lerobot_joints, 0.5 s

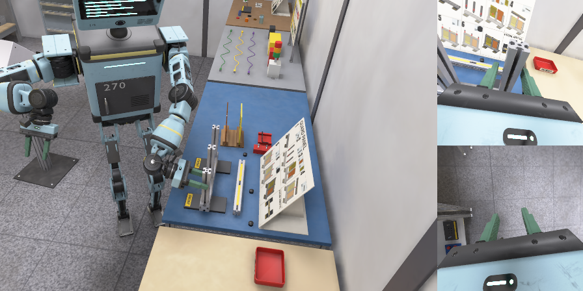R joints 95 74 -72 135 -118 102 74, 407 -386 229, 33 -34 -88, -36 -91 21, 48. L joints 101 -7 -123 43 41 -99 122, 669 174 156, 47 85 -26, 88 -48 1, 48. Torso joints 464. Base. Camera 1479 -177 1043, -70 34 -63, 39 92 6
{"right_j1.pos": 94.7, "right_j2.pos": 74.5, "right_j3.pos": -71.9, "right_j4.pos": 134.8, "right_j5.pos": -117.6, "right_j6.pos": 102.1, "right_j7.pos": 74.4, "right_grip.pos": 43, "left_j1.pos": 101.3, "left_j2.pos": -7.2, "left_j3.pos": -122.8, "left_j4.pos": 43.1, "left_j5.pos": 41.1, "left_j6.pos": -99.4, "left_j7.pos": 122.0, "left_grip.pos": 43, "t1.pos": 463.7, "forward.pos": 0.0, "left.pos": 0.0, "turn_left.pos": 0.0}

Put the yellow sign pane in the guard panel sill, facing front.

{"right_j1.pos": 94.7, "right_j2.pos": 74.5, "right_j3.pos": -71.9, "right_j4.pos": 134.8, "right_j5.pos": -117.6, "right_j6.pos": 102.1, "right_j7.pos": 74.4, "right_grip.pos": 43, "left_j1.pos": 103.2, "left_j2.pos": -7.8, "left_j3.pos": -121.4, "left_j4.pos": 46.5, "left_j5.pos": 41.6, "left_j6.pos": -103.1, "left_j7.pos": 122.3, "left_grip.pos": 43, "t1.pos": 463.7, "forward.pos": 0.1, "left.pos": 0.1, "turn_left.pos": 0.0}
